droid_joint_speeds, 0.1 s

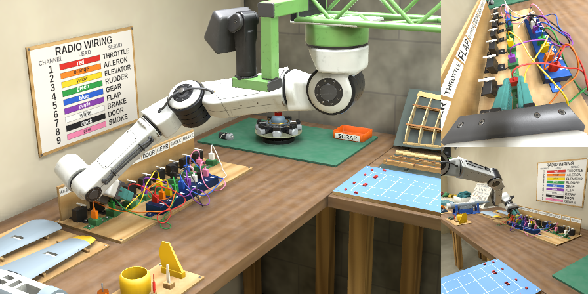R joints -12 84 -129 55 84 -104 -25, 910 144 49, 6 -82 -58, -100 -7 0, 17. Torso joints 448. Base. Camera -406 1360 756, 59 -74 -31, -79 -61 -3

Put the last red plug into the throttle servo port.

[0.00, 0.00, 0.00, 0.01, 0.00, 0.00, 0.00, 0.70, 0.001, 0.000, 0.000, 0.00]
